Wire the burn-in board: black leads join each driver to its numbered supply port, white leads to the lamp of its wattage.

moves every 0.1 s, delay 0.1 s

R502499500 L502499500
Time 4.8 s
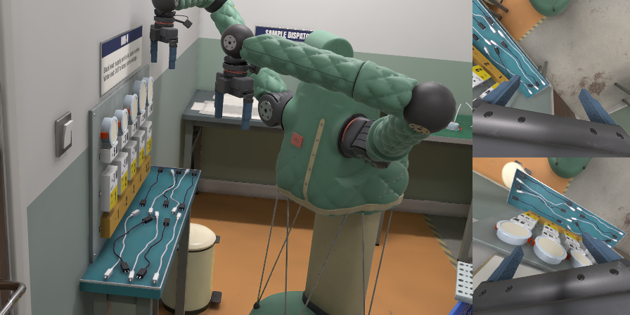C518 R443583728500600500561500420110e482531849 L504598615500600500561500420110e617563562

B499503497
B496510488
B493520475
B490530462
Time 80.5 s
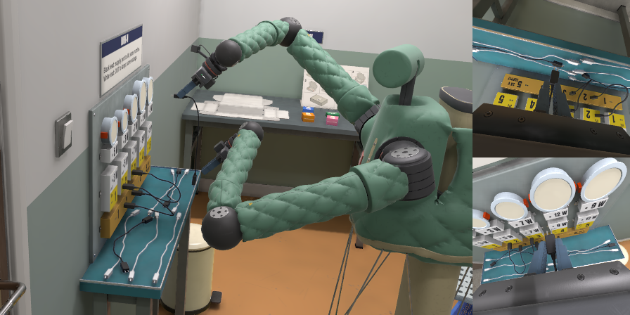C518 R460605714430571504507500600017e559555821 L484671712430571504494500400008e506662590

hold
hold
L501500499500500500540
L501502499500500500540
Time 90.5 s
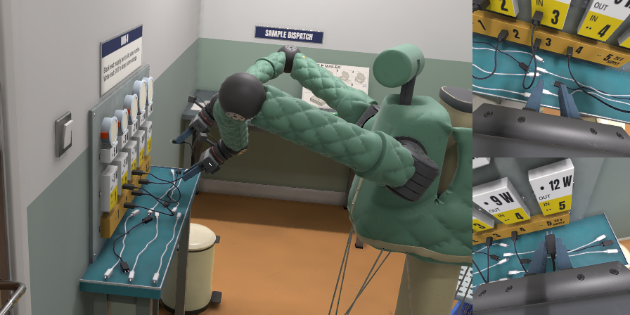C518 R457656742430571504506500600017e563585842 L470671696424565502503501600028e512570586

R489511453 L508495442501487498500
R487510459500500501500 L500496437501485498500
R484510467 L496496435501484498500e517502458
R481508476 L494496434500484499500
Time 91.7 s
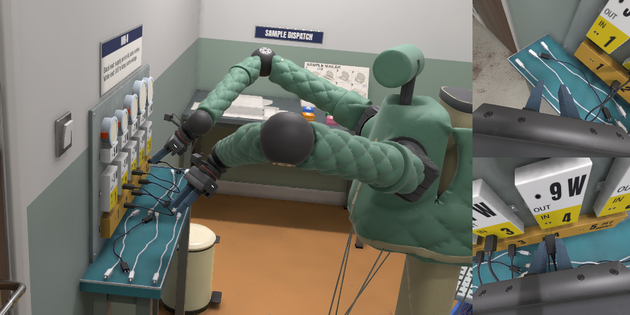C518 R439665715429571505506499600017e537586817 L469668622440570462446500584028e537581531

L500497485500496500500
L501498494500498500500
hold
hold
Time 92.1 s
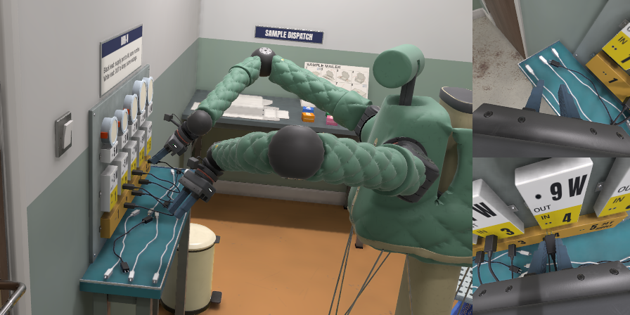C518 R439665715429571505506499600017e537586817 L468668613443571458441500580028e541584526

hold
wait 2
L501498502
R501498502
L501498502
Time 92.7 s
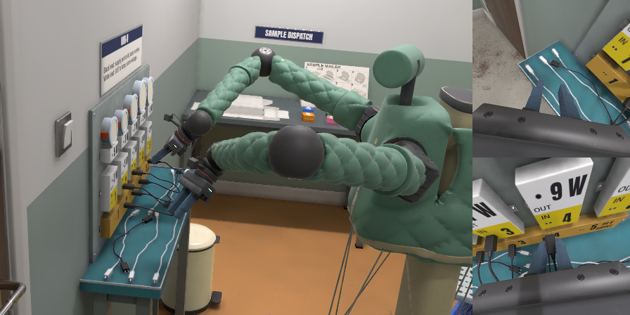C518 R439665715429571505506499600017e537586817 L468668614443571458441500580028e541584526

hold
hold
hold
R498499501 L499501498500497500494
R495499501 L496504495500494500500
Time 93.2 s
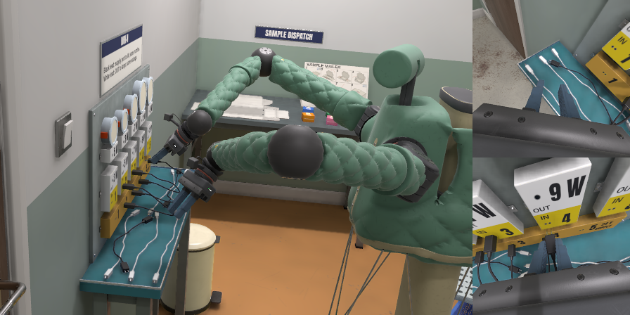C518 R439665715429571505506499600017e537586817 L468668614443571458440500580028e540584526

R491499501e493501491 L490509489500488500500
R490499501 L486513484499483500500
R489498501 L483516481499480500500
R490499501500500500500 L483518480500479500500
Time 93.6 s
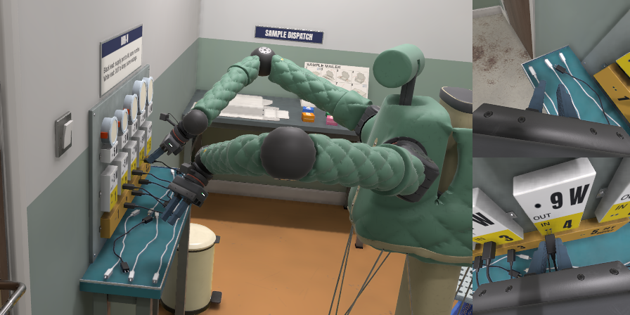C518 R435666716430571505506499600017e536586816 L463673609453571448426500567022e537586529

R489499501 L482517479500478501500e481514517
R488499501 L482518479500477500500
R488499502 L481518480500477500500
R488499502 L481519480500477500500
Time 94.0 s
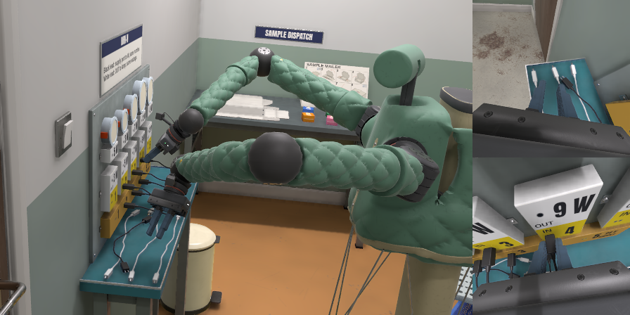C518 R433665716431572505506499600017e535586814 L455681600471571436409500541022e531591534

R490500502 L481519480499477500500
R494500502 L482519480500478500500
R498500502 L484521481500481500500e485519515
R502500501 L488522483500484500500e487519513
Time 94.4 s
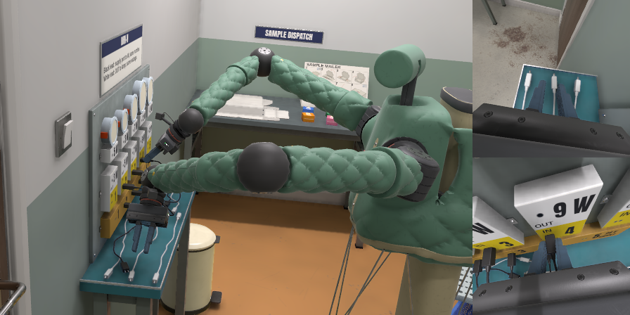C518 R433665716430572505506499600017e535586814 L447689592494571430400500510022e525599539

L493522486500490501500e490519509
R502499501 L498522489500495501500e492517507
L501517493
L501513497
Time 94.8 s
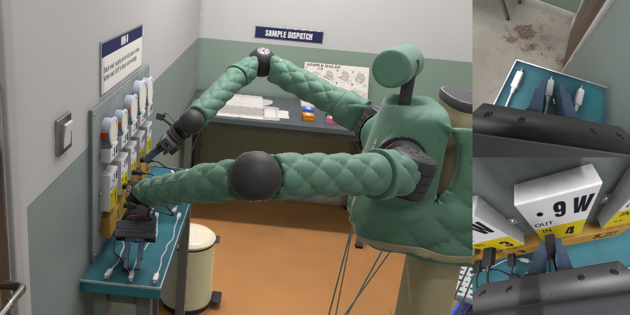C518 R433665716429571505506499600017e536586815 L444699586503571429400500496022e522605541

L501507499
L501503501
L501500501
hold
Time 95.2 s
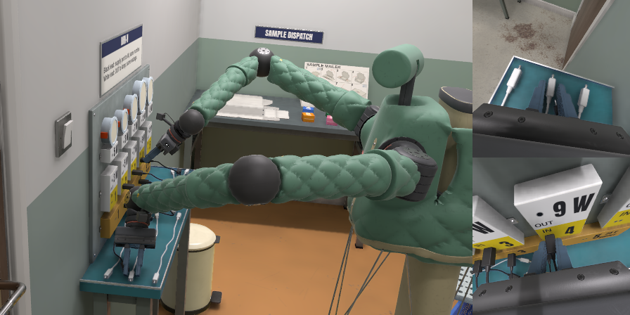C518 R433665716429571504506499600017e536586815 L444703585502571429400500497022e522607541

R502499501
hold
hold
R502499501500501499511 L501498501500499500478
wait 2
R502499501500500500500
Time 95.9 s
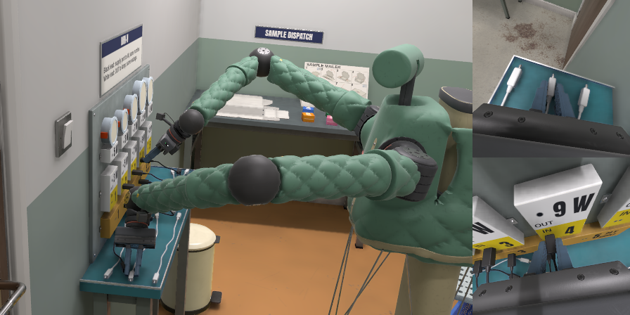C518 R433665716430571505506499600027e536586815 L444703586503571429400500496013e522607542

hold
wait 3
R503497500
R506493500
R511488500
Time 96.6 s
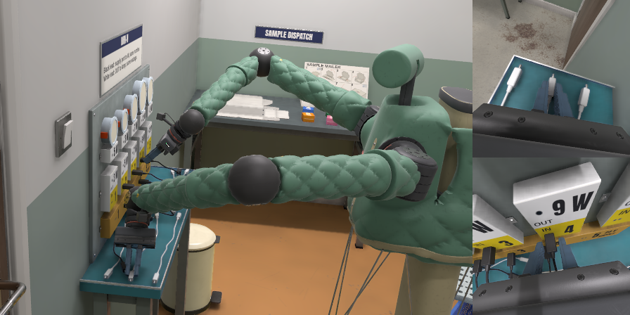C518 R433665716430571505506499600028e536586815 L444703586503571429400500496012e522607542

R516483500
R517483500
R514486500
R508491500
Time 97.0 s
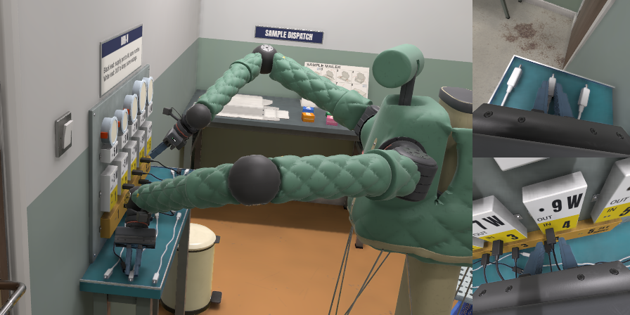C518 R439659715430571505506499600028e538583817 L444703586503571429400500496012e522607542

R504496500
hold
hold
R501498501500500500481
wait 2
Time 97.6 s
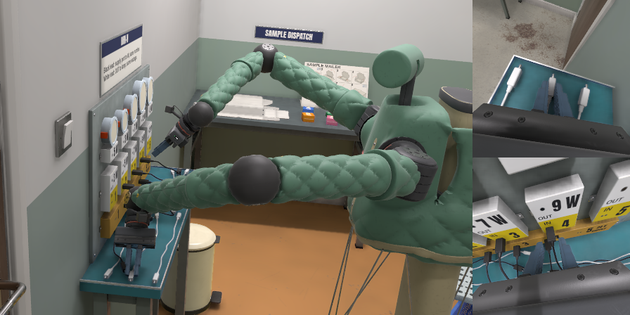C518 R440658715430571505506499600028e539582818 L444703586503571429400500496012e521607542

hold
hold
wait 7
R502499500
R507498499497503500500
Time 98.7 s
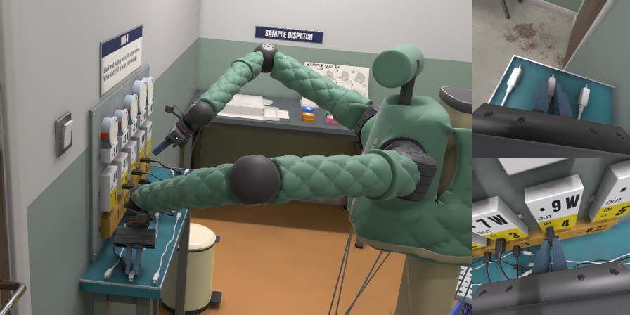C518 R440658715430571505506499600008e539582818 L444703586503571429400500496012e521607542

R515496498494507501500
R530494496487513501500e501507504
R543493492481519501500e503510509
R553493488476524501500e502514509
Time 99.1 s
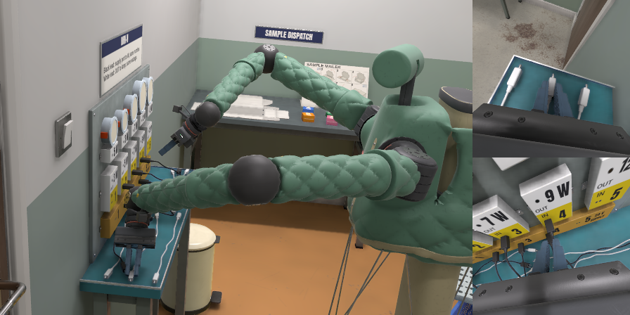C518 R448657714430571505519512597008e540583820 L444703586503571429400500496012e521607542

R556494485473527502500e498518506
R553496481471529502500e493521501 L501495500
R548499478470530501500e488523495 L501490500500501500500
R543502475469531501500e483525489 L503482501500502500500
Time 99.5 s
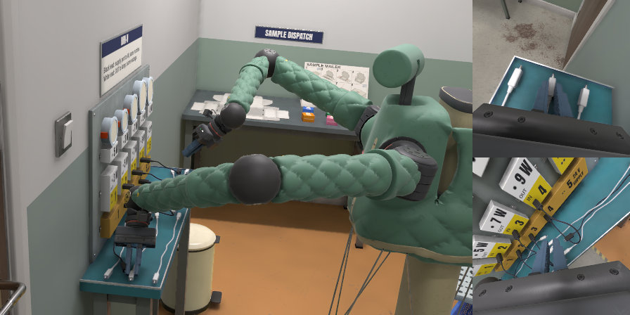C518 R470655707429571505552547572008e541588823 L444702585503571429400500496012e522607541

R537504473470530501500e479528483 L506474503500504500500
R531506471470530502500e476530479 L512465507500508500500
R527508471470530502500e475534475 L518460509499513500500
R522509470469531502500e475535473 L524456513499518500500
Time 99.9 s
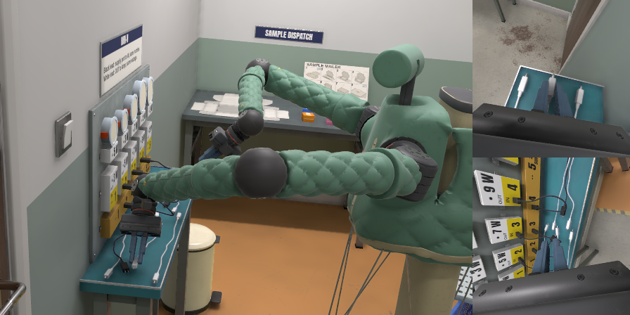C518 R484658695430571504570569519008e534598818 L447691587497571429400500505012e524602539

R517511471470530501500 L528458516500521500500
R513513471469530501500 L531458519500524500500
R509512472470530502500 L531457520500524500500e521478485
R506514474469531502500 L529455524500523500500e520477487
